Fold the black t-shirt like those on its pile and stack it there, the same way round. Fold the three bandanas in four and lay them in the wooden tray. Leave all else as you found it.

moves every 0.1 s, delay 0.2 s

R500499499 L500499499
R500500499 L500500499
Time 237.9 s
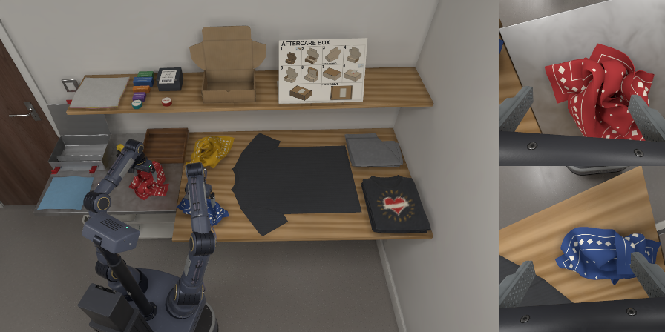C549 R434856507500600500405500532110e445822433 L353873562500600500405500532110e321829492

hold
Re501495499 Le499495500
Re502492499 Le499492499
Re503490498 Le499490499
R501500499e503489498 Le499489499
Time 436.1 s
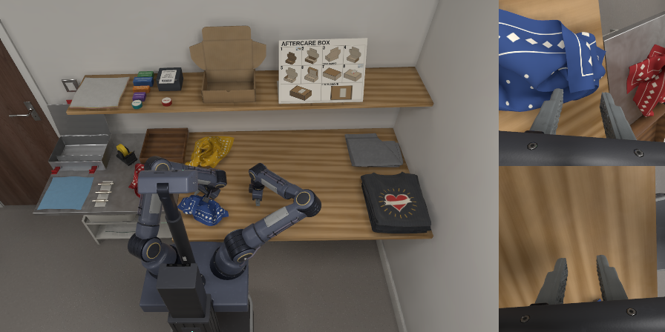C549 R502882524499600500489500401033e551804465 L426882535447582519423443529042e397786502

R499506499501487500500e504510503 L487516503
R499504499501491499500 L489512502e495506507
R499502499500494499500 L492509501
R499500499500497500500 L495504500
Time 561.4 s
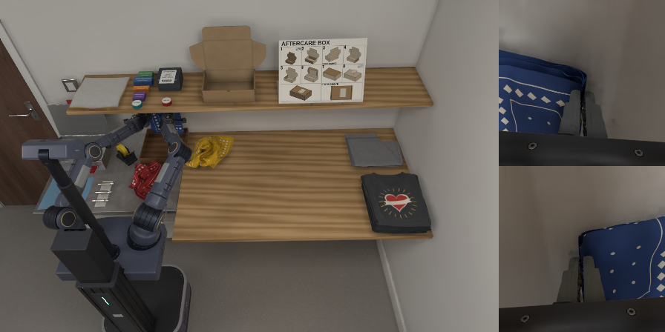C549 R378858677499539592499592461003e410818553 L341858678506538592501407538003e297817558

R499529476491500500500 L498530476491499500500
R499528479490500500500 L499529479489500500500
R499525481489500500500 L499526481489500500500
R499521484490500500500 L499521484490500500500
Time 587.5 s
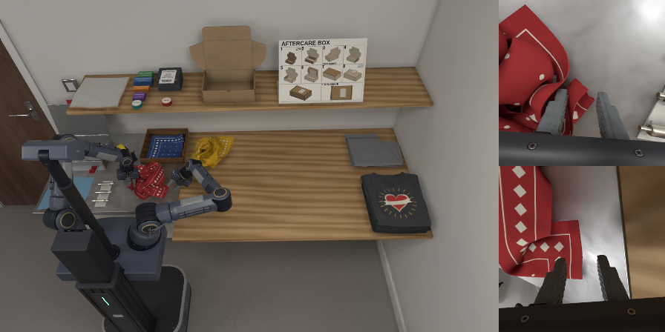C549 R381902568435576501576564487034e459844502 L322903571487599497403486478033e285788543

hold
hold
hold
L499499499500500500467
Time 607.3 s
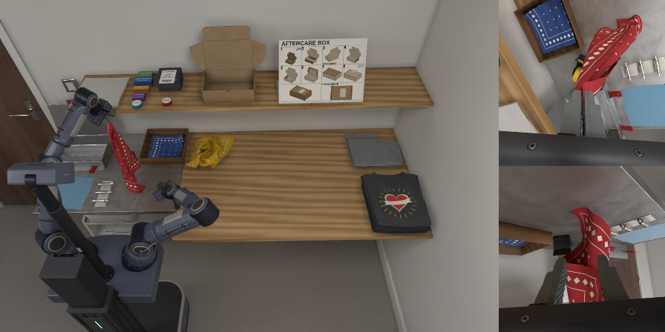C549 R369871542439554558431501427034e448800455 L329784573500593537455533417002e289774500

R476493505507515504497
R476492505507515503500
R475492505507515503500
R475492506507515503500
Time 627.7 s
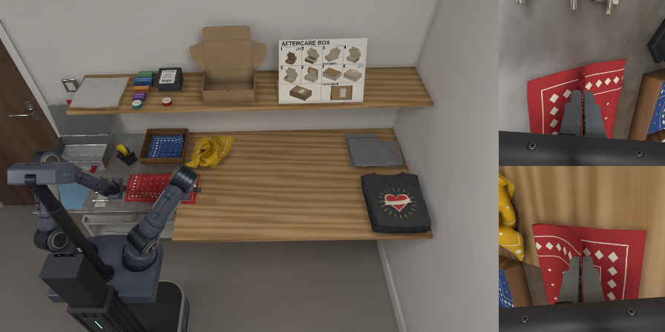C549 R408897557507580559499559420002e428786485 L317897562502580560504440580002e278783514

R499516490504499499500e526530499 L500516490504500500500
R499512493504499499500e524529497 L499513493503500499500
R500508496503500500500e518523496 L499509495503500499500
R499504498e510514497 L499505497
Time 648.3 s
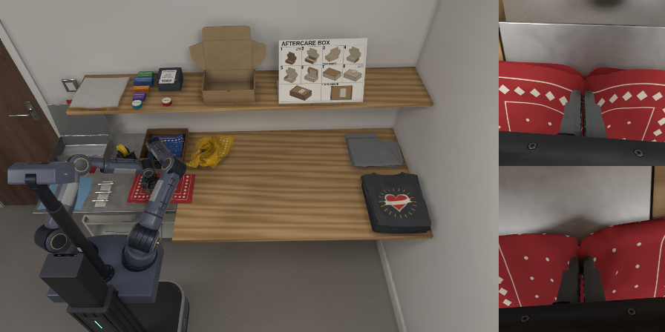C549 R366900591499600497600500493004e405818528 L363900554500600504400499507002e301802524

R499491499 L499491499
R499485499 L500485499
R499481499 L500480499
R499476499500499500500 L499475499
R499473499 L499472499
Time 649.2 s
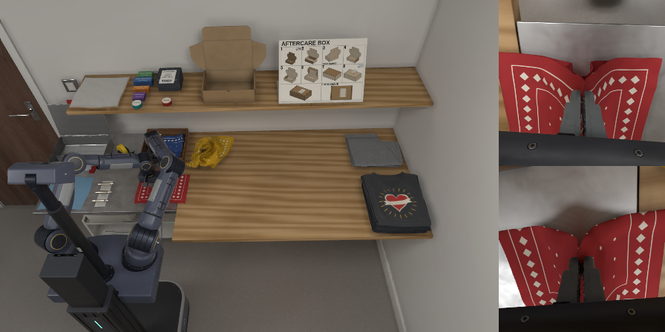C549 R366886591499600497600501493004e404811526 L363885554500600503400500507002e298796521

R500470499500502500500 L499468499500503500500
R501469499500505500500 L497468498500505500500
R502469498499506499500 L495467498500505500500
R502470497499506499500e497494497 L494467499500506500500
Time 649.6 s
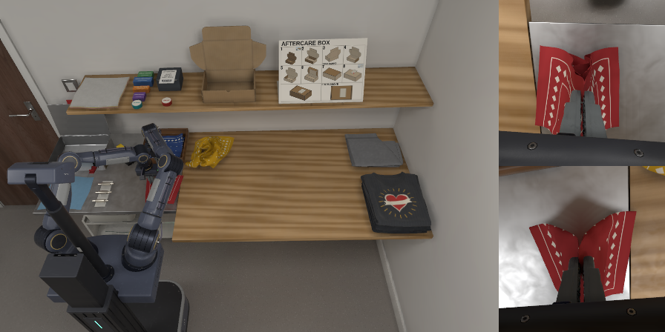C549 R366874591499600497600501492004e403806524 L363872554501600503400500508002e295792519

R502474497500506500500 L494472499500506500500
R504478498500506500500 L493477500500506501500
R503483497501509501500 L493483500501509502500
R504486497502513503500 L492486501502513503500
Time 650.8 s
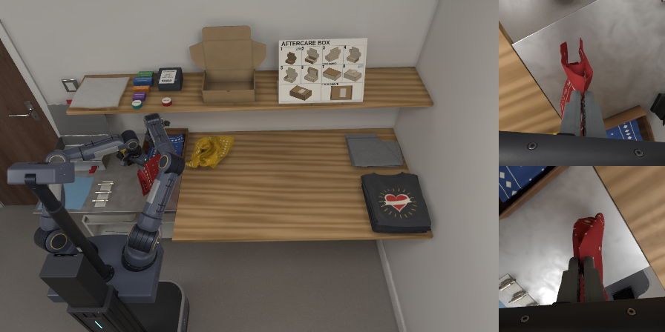C549 R372852587491600503585509448004e409794513 L353849557495600509416491553002e288784514

R504495492502515503500 L487495504502515503500
R503495493502514503500 L488495503502514503500
R502495494503514503500 L489496504503514503500
R501495493504515503500 L490495504504515503500
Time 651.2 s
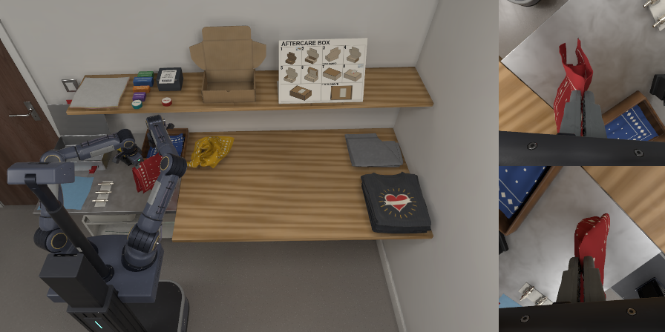C549 R374850584488599508571514431004e412790508 L348847559493599513429486569002e283783514

R501496492504515502500 L491496504505514502500
R501496492505514502500 L491496505505514502500
R500496492505514502500 L491496506505514502500
R500496492505514502500 L492497506505514502500
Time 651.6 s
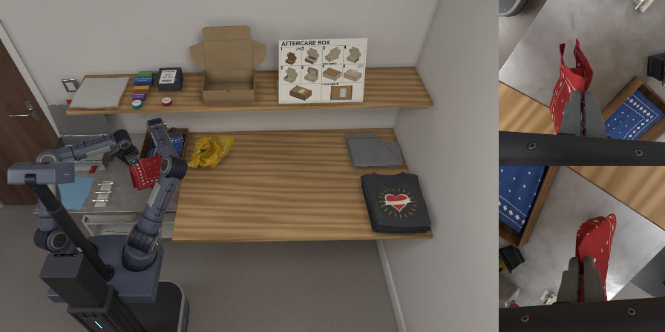C549 R375848582487598516554521418004e414785501 L344845561492598520446479582002e280781512

R500497491505514502500 L492497507505514502500
R500497491505514502500 L493497508506514502500
R499496491505514502500 L493497509506514501500
R499496491505514501500 L493497509505514501500
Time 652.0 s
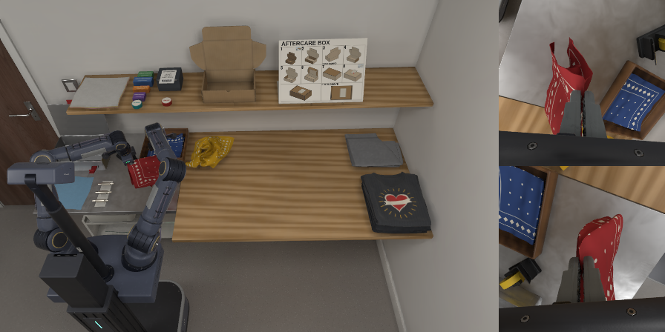C549 R375847579488596526535529411004e414780493 L341844564494596528465472589002e275780511

R499498490505514501500 L494497509505514502500
R498498490505514502500 L495498509505514502500e490503502
R498498491504512502500 L496498509505512501500
R498498493504510501500 L496499508504510501500
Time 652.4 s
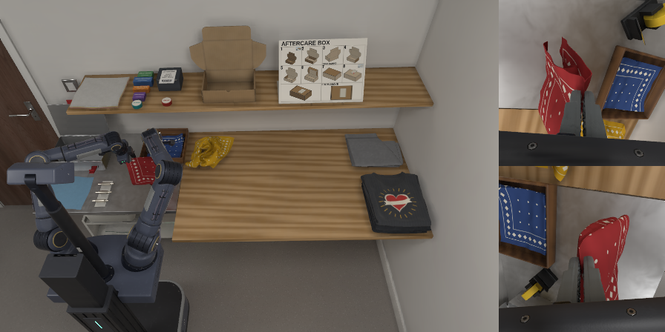C549 R375846575493593535515536408004e413775485 L338843569499593536485464592002e271779509

R498499494503508501500 L497499505503508501500
R499499495502506501500 L498499503502505501500
R499499497
hold
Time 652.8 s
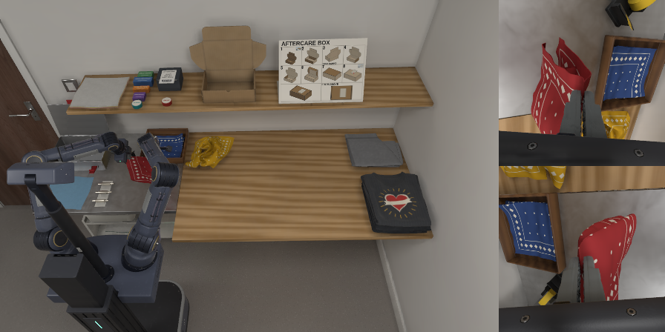C549 R374846572497591541501541409004e411772481 L337843572504591541500459591002e267780510

hold
hold
hold
hold
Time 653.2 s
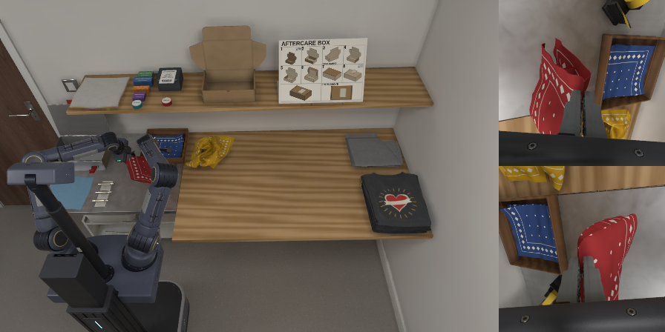C549 R374846572497591542498542409004e411772480 L337843573504591542502458591002e267780510

hold
hold
hold
R500497499500500498500 L499500499500501498500
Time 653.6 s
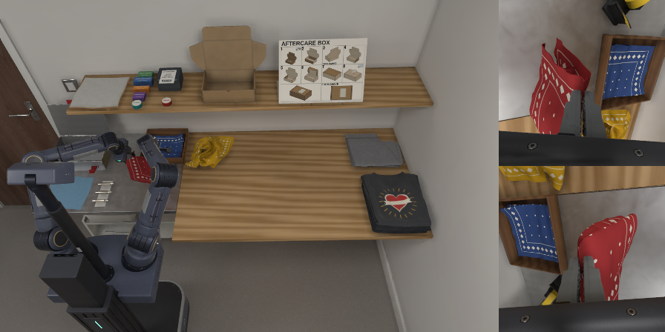C549 R374846572497591542498542409004e411772480 L337843573504591542501458591002e267780510

R500494499499501496500 L500500499499501496500
R500491499499501493500 L500501499499501492500
R500489499498501490500 L501502498498501490500
R500486499497501487500 L501503498497501487500
R501484499497501485500 L503503499497501485500
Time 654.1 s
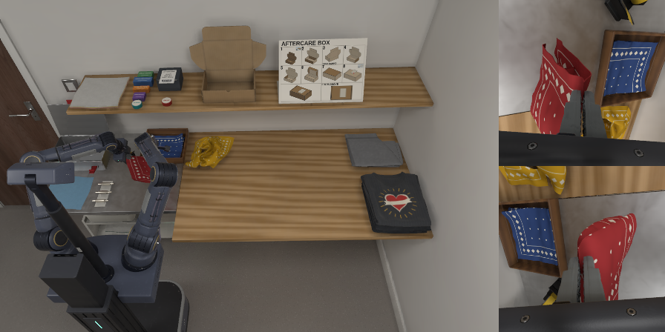C549 R374844572502591541500541409004e409772481 L337844573510591541500459591002e264780510

R501484499497501484500 L504504499497501484500
R501484499497502484500e489504518 L505504499497501485500
R501485499496502484500 L506504499496502485500
R502486499496502485500 L507504499496502485500
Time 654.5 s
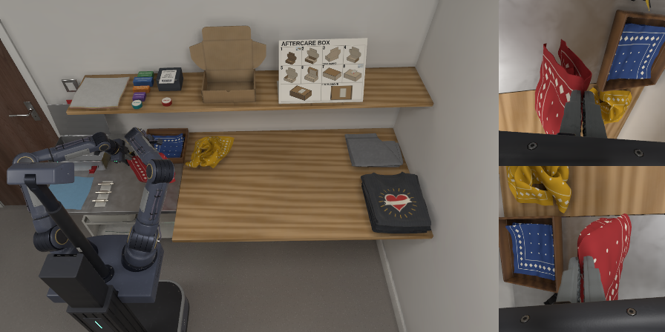C549 R375838572522591536507536407004e405772486 L338845573529589536493464593002e256782509

R502487499497501485500 L507504499497501484500
R502487499498501485500 L508503498498501484500
R501488499498502484500 L509504498498502484500
R501488499498502484500 L510504499498502484500
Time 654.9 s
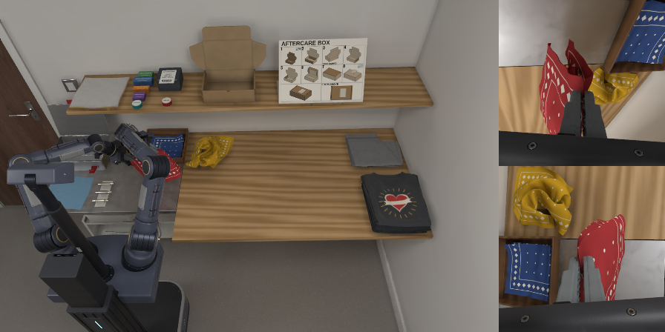C549 R375832572542585531512528405004e399773493 L341847573549582531488472595002e249786511

R502489499498502484500 L512504499498502484500e483527514
R503489499498502484500 L514503499498502485500
R503489499498502484500 L515504499498502484500
R502490499498502484500 L516504499498502484500
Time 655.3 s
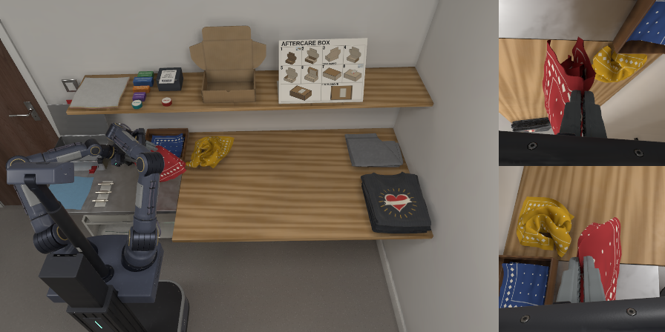C549 R376827572561574526516521404004e392774498 L346849572567569526484478596002e242795515

R502490498498502484500e477502506 L518504499498502484500
R503491498499502485500e475500502 L519504499499502485500
R502492499499502487500e477499501 L517503499499501486500
R502494499499502488500e479500502 L514502498499501488500
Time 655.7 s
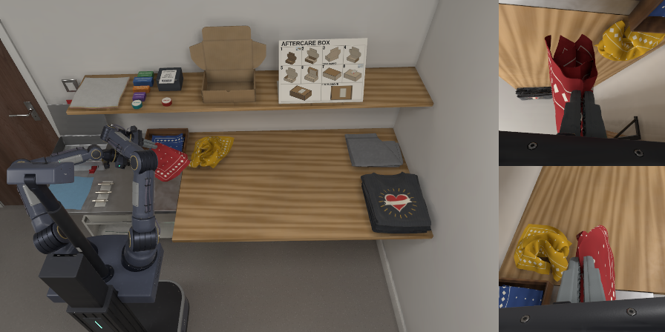C549 R377823572578559522517514402004e384776502 L353851572582553522483486598002e237809522

R502495499499501491500e484500501 L511502499499501492500
R501496498499501494500e489501500 L508501499499501495500
R501498498e494501500 L505500499500501497500
L501500499500500499500
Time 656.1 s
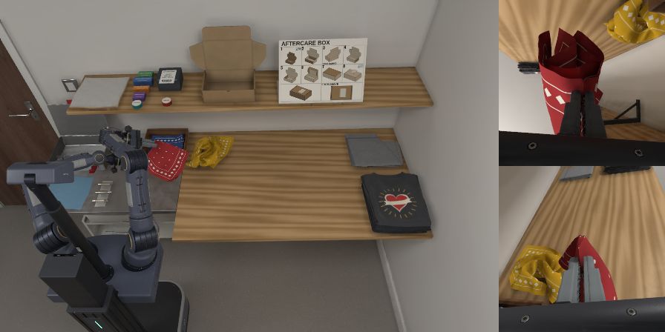C549 R378821572587545519517509402004e376775502 L359853572590539519483491598002e236821527

hold
hold
hold
hold
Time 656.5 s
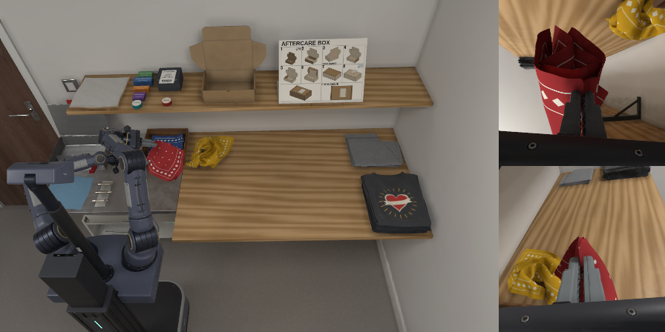C549 R378820572589543518516509402004e374775502 L360853572591536519483491598002e236824527

L502499498
R502500499
hold
hold
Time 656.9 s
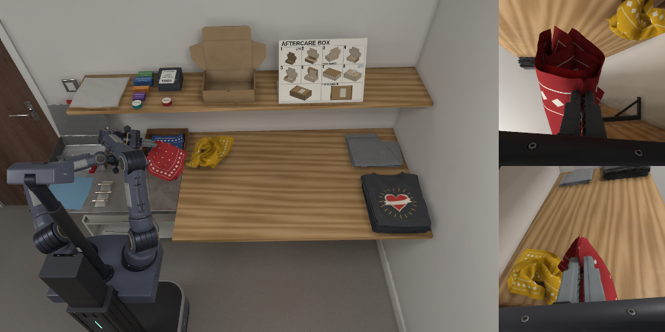C549 R378820572588543518516509402004e374775502 L360853572591536519483491598002e236824527

R500499498
hold
hold
hold
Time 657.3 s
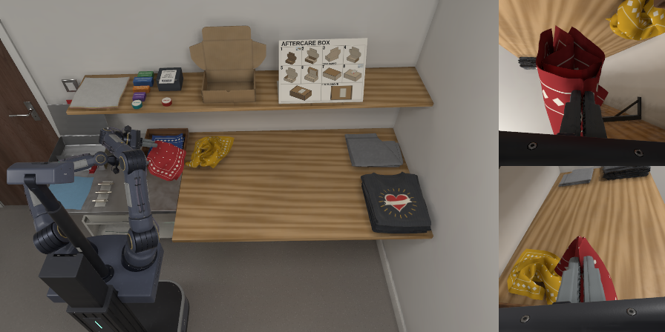C549 R378820572588543518516509402004e374775502 L360853572591536519483491598002e236823527

hold
hold
hold
hold
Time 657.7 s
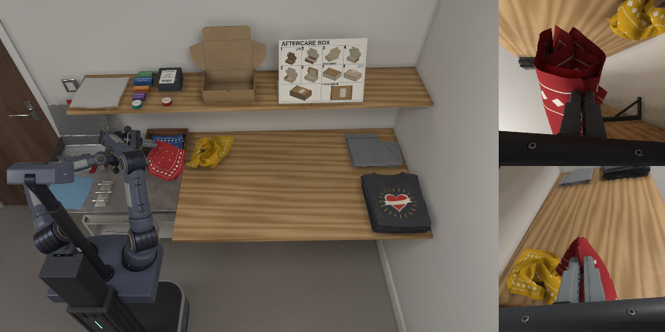C549 R378820572588543518516509402004e374775502 L360853572591536519483491598002e236823527

hold
R500500499500500501500 L499499499500500501500
R500500499499500503500e498499498 L498498499500500503500
R501501499499500505500e498497496 L496497499500501505500
R500501499500500506500 L494496499499501507500
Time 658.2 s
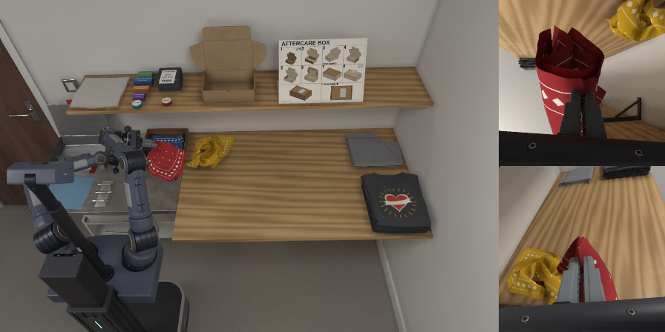C549 R378821572588544518516509402004e374775502 L360853572591537519483491598002e236823527

R500502498500500508500 L491495499499500508500
R500502498499501510500 L490495499499500509500
R500502498499501511500 L490495499500501510500
R500503499499501511500 L490495499499501511500
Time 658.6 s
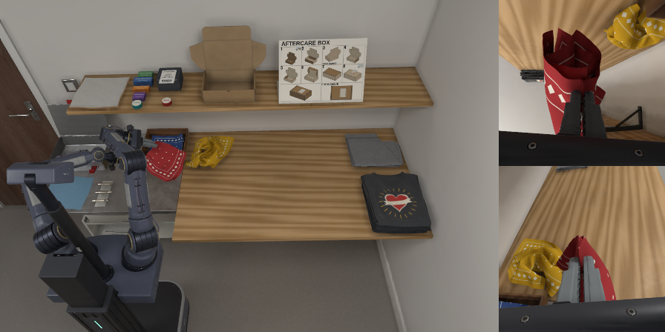C549 R378821572583553518515510402004e375774500 L357851572587547518485490598002e237816525

R500503499500501510500 L490495499499501511500
R500503499500501510500 L490494499500501510500
R499502499500500509500 L491495499500501509500
R499501499499500508500 L493496499499501508500
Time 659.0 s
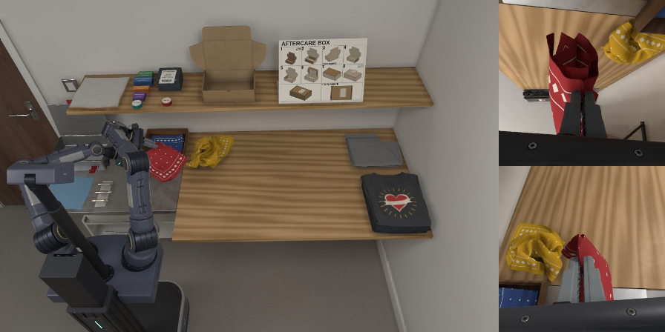C549 R378823572574565517512512401004e379773499 L352849572579560517488489599002e239807522

R500501498499501506500 L495497499499500506500
R501501499500501504500 L497498499500500504500
L498498499
hold
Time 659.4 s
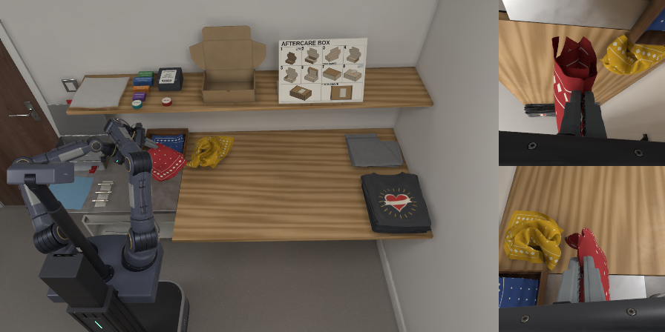C549 R377824572567573516510512401004e382772498 L349848572572568516490488599002e241802521

hold
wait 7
L500499499500500500510
L500499498500500500505
L500499498500500500517
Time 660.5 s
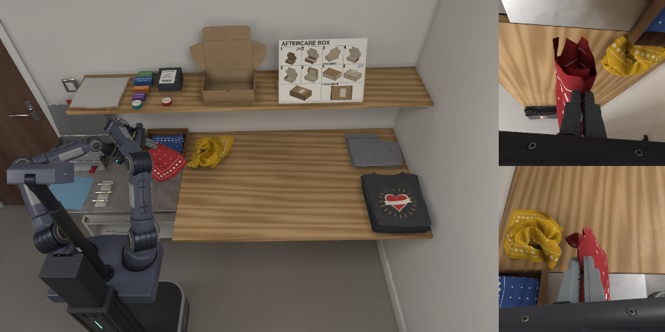C549 R378824572566573516510512401004e382772498 L349848573571568516490488599002e242802520

L501500497
L501500497500500500527
L502501497
L502501497500500500526
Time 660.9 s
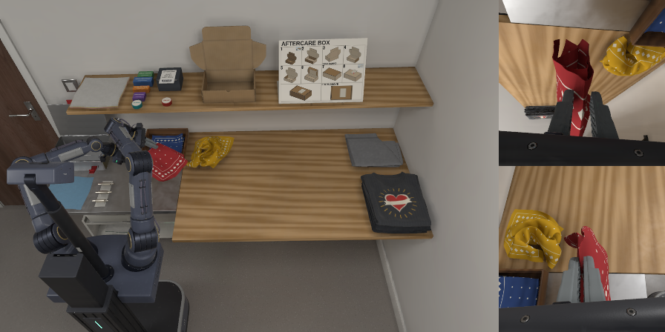C549 R378824572566573516510512401004e382772498 L349848572571568516490488599025e242801520

L504502497
L504503498500500500519
L505504498
L504503498500500500506
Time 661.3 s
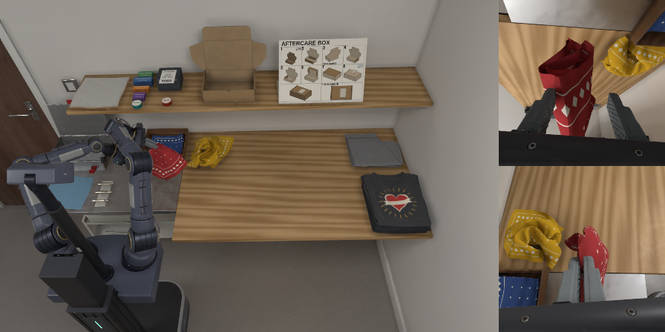C549 R377824572566573516510512401004e382772498 L350849571571568516490488599066e242801520

L503502497
L502501498
hold
hold
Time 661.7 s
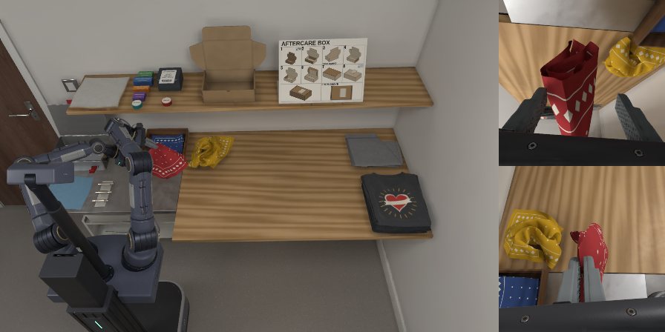C549 R378824572566573516510512401004e382772498 L351850571571568515490488599078e243801521

hold
hold
hold
hold
hold
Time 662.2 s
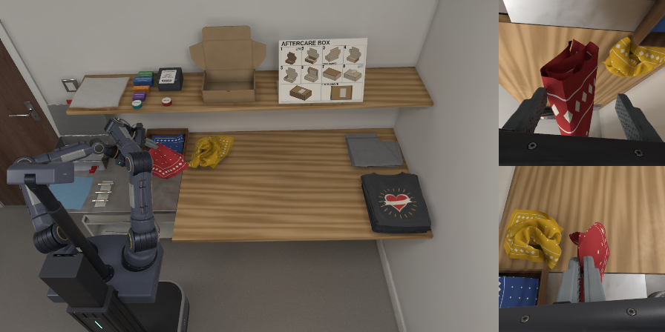C549 R378824572566573516510512401004e382772498 L352850571571568516490488599078e243801521

hold
hold
hold
hold
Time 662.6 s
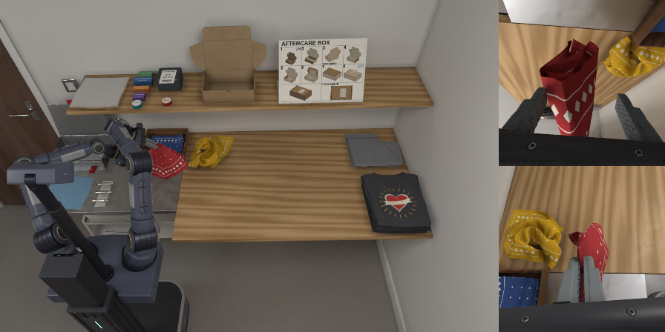C549 R378824572566573516510512401004e382772498 L352850571571568516490488599078e243801521

L500500497
L500500495500500500497
L500500492
L500500490
L501501490
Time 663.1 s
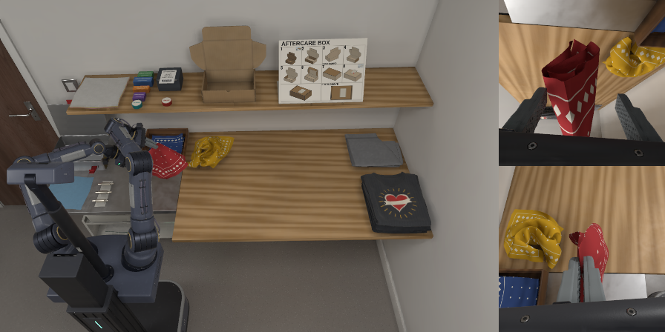C549 R378824572566573516510512401004e382772498 L352851570571568516490488599078e243801521

L502502491
L503503493
L504503496500500500497
L505504498
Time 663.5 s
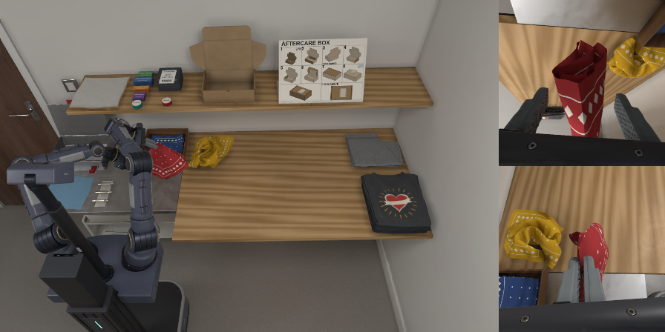C549 R378824572566573516510512401004e382772498 L352851566572568516490488599075e242800519

L505505498
L504505499
L502503500
L501501500
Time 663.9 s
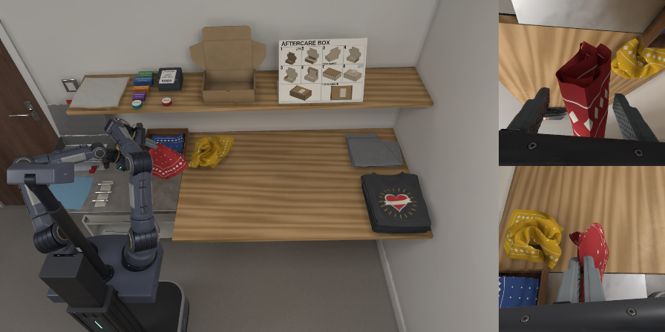C549 R378824572566573516510512401004e382772498 L354853566572568516490488599072e244800520

hold
hold
L500500499501500500486
hold
L500499499500500500500
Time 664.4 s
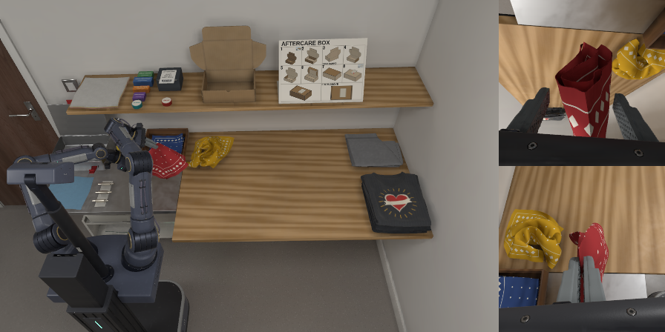C549 R378824572566573516510512401004e382772498 L354854566572568515490488599072e244800520

hold
hold
hold
L500499499500500500486
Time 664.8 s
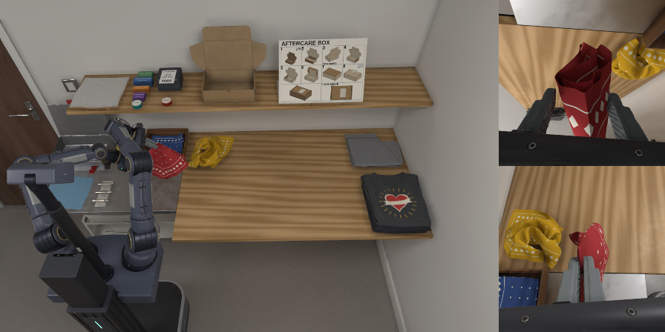C549 R378824572566573516510512401004e382772498 L354854566572568516490488599058e244800520

hold
L501500500
hold
hold
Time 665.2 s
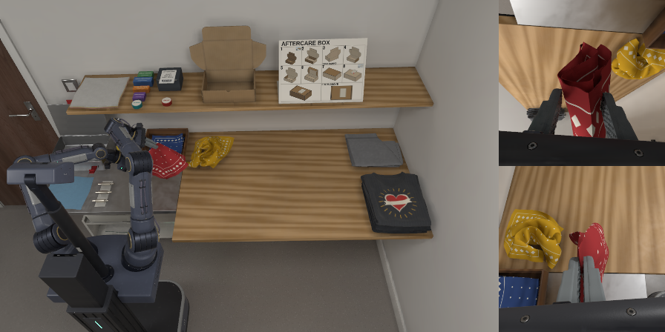C549 R378824572566573516510512401004e382772498 L354854566572568516490488599044e244800520

hold
hold
hold
hold
hold
hold
hold
L500499499
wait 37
L500499499500500500490
L500499499500500500490
L500499499500500500490
hold
L500500499500500500494
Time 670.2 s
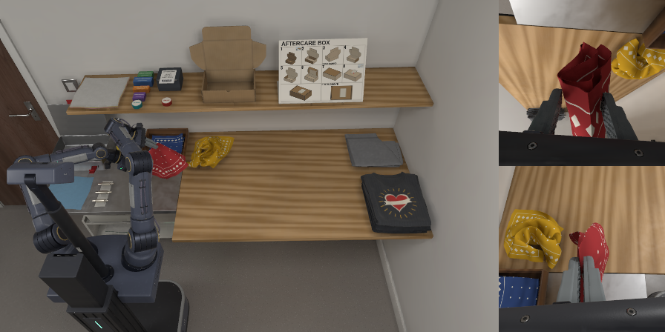C549 R378824572566573516510512401004e382772498 L354854566572568516490488599044e244800521

hold
hold
hold
L500499499
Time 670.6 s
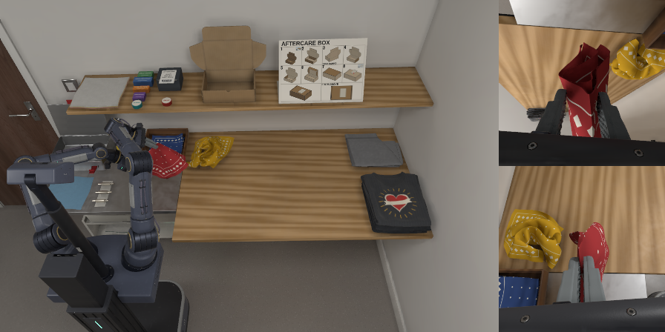C549 R378824572566573516510512401004e382772498 L354854566572568515490488599034e244800521

hold
L500499499501500500490
L500499500501500500490
L500499500500500500496
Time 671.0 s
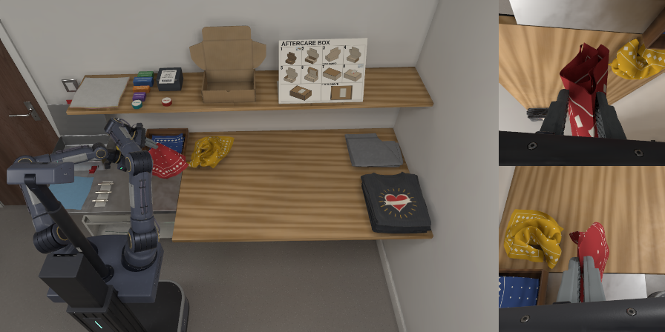C549 R378824572566573516510512401004e382772498 L354854566572568516490488599022e244800521

hold
hold
hold
hold
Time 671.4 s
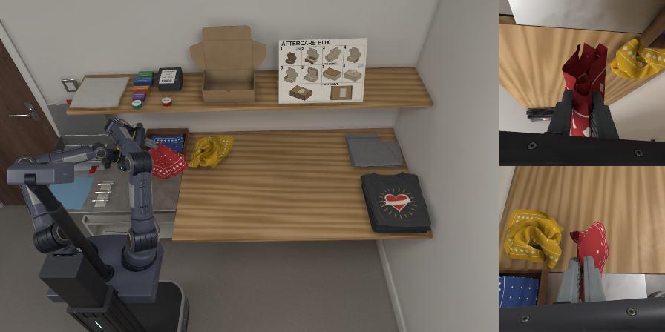C549 R378824572566573516510512401004e382772498 L354854567572568516490488599019e244800521

hold
L501500499500500500493
L501500499500500500493
L500500499500500500495
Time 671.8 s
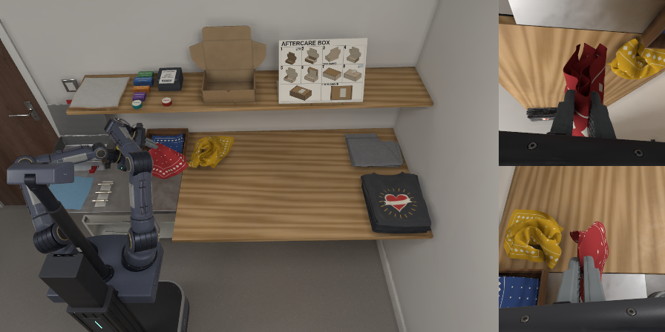C549 R378824572566573516510512401004e382772498 L354854567572568516490488599008e244800521

hold
L500499499
hold
L500499500
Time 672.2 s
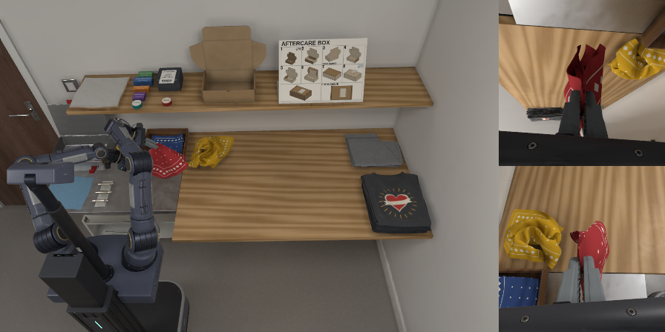C549 R378824572566573516510512401004e382772498 L354854567572568516490488599004e244800521

hold
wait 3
R500500498500500501500 L498499500501500502500
R499502498501499503500 L496498501501500504500
R499504499501499506500 L493498502501499506500
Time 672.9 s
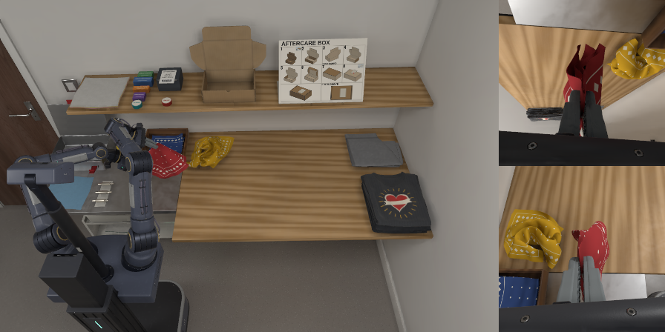C549 R378824572566573516510512401004e382772498 L354854567571568516490488599004e244801521

R500506499501499508500 L490497503502499507500
R500507499502499509500 L487496505503498509500
R498509498503499511500 L486496506503498511500
R498509499503498512500 L486495505503498512500e509489495
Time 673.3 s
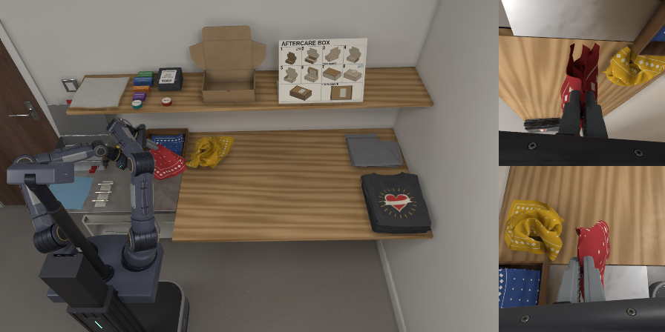C549 R377826572559579518510515402004e385772496 L351854569565574518490484598004e246797519

R498510499503498512500 L487496505503498512500
R499510499503499512500 L488495504503498512500
R499510499503499512500 L490496503503498512500
R498510499503498512500 L491496502503498512500
